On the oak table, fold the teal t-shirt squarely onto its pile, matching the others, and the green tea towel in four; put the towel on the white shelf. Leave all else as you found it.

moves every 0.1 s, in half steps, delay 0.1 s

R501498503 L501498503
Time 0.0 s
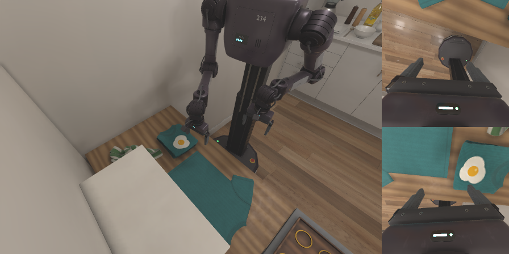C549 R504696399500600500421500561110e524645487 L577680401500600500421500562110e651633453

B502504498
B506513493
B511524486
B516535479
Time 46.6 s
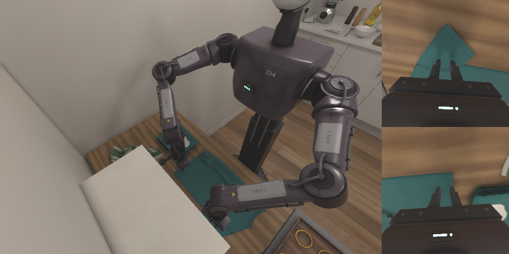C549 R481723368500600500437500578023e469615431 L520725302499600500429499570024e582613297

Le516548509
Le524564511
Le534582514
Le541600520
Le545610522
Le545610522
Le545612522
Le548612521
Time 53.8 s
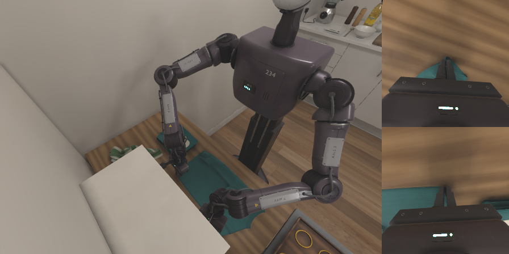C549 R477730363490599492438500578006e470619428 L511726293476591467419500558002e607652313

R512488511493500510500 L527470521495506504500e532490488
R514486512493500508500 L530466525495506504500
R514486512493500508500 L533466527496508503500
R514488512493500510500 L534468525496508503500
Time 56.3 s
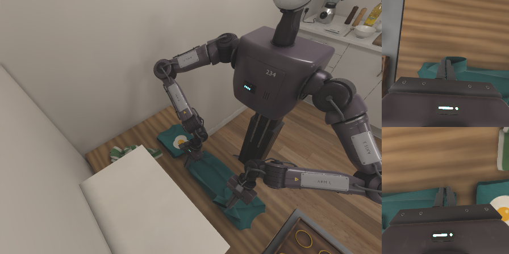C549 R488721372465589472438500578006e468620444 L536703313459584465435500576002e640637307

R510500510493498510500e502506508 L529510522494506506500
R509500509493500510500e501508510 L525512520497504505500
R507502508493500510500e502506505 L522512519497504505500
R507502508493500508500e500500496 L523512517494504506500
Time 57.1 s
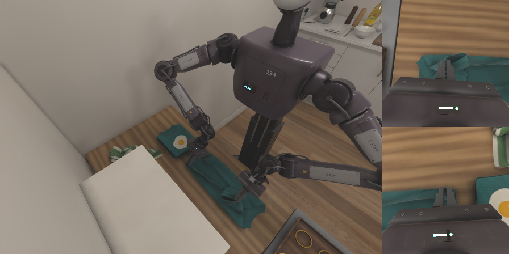C549 R492722375453580463438500578006e468620443 L547709321450578463441500581002e647629305

R508502507494500506500 L519520515495504504500
R506504506494500506500 L519522515495502504500e494514506
R505506507494500506500 L520522518494502506500
R505506507494500506500 L518522517494504506500
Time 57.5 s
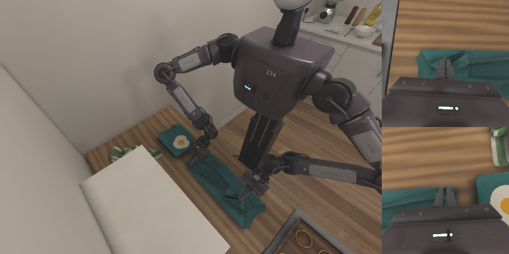C549 R493723376449576460438500578006e468618436 L551714324446575462443500582002e648631307

R506506506496500507500 L518526517497504505500
R506506506496500507500 L516526516497504505500
R503506506495500504500 L515526515
R503502504 L509516509498502504500
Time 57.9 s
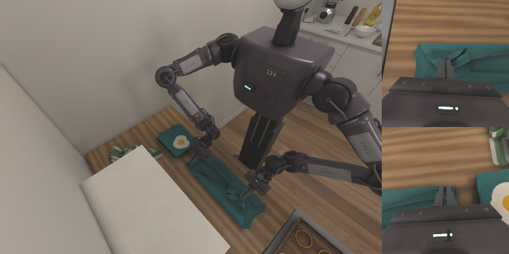C549 R495724377445572457438499578006e470618428 L555719328441572462445500584002e648635310

R501500503 L504504505
L501498503500500500500
L501498503
hold
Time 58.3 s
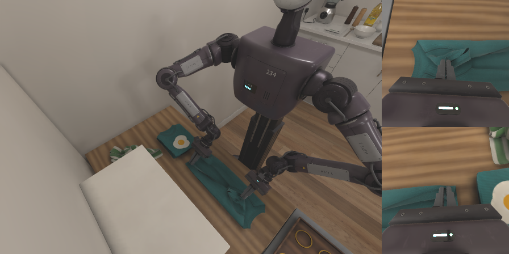C549 R495725377445571456438500578006e471618426 L556721328440571462446500584002e648636310

hold
R499500502
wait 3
L490482493501498498500
L481466485502496496500
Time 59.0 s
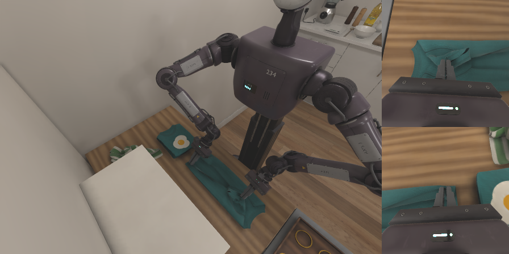C549 R495725377445571456438500578006e471618426 L556721328441571462446500584002e648636310

L476462480503496495500
L475464480503496495500
L474468481503496495500
L475472480503496495500
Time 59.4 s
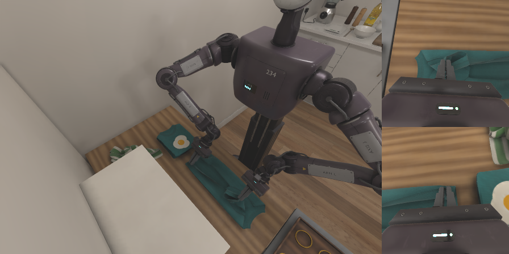C549 R494725377445571456438500578006e471618426 L550713323445574461443500582002e648632308

L473474479505496496500
L471478478505496496500
L467480473503494495500
L464484469503494495500
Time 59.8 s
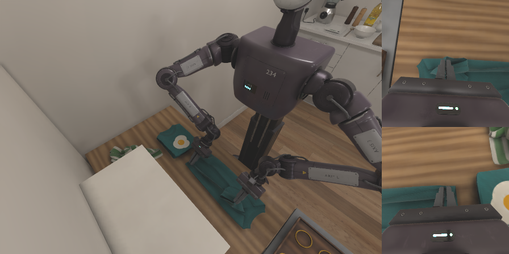C549 R495725377445571456438500578006e471618426 L544708318449577462440500580002e647629305

L460486469505494496500e474510493
L462488470506494494500
L470490475504494493500
L484494484
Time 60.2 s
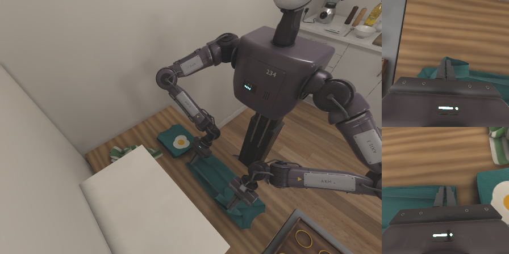C549 R494725377445571456438500578006e471618426 L535705310454580461436500577002e642631304

L496498498
L509502509
L520506518498502504500
L525508520497506505500
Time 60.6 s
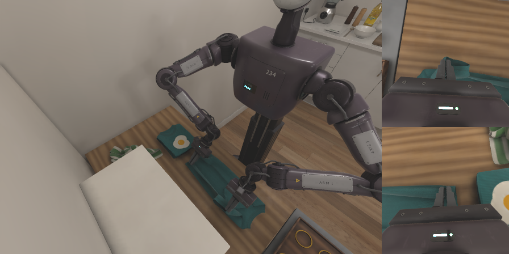C549 R495725377445571456438500578006e471618426 L535705310455580461435500576002e640633304

L528510524495506504500
L531512526495506504500
L531514526497506505500
L530514525497506505500
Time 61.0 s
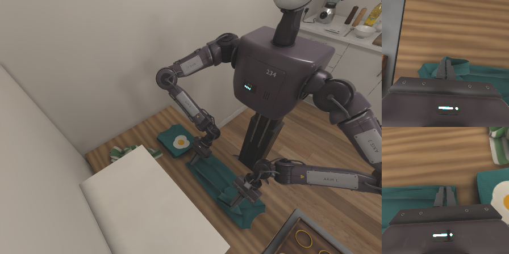C549 R495725377445571456438500578006e471618426 L541708315450578462439500579002e644629304

L527514521495504504500
L524516520495504504500
L522520519495504504500
L522522519495504504500
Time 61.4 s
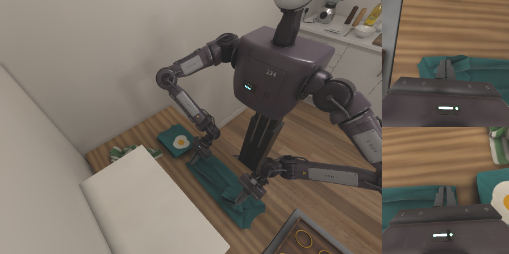C549 R495725377445571456438500578006e471618426 L547711319446575462442500581002e647629305

L522526519497504505500
L522528519497504505500
L519530519495504504500
L518528517495504504500
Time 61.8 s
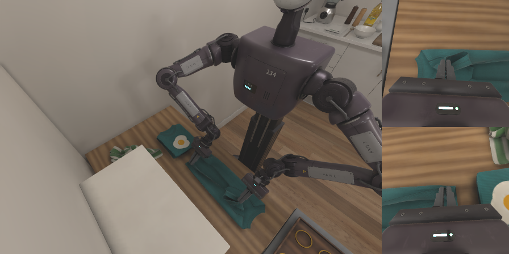C549 R495725377445571456438500578006e471618426 L551718323442572461444500583002e647632308

L511516513498504504500
hold
hold
L500500500
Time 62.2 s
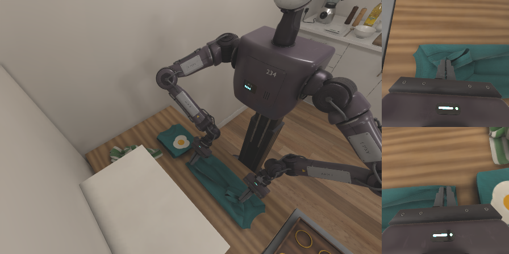C549 R495725377445571456438500578006e471618426 L553721324440570462446500584002e648635309

hold
hold
R503500504499500502503 L503498504500500500510
R506500506499500502508 L504498505
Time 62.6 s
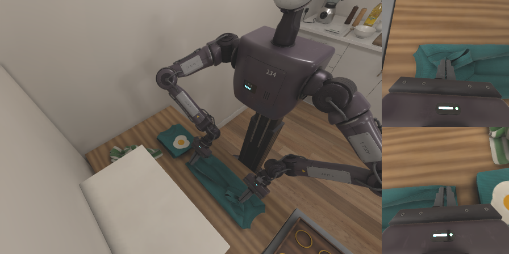C549 R495725377445571456438500578006e471618426 L553721324440571462446500584002e648634309

R508498507500500500500e502498492 L505498507e496498495
R507498508500500500514e503492481 L507498508500500500517
R507498508500500500500e506494481 L509498509
R510498510501500498504e503498490 L510498510501500498508
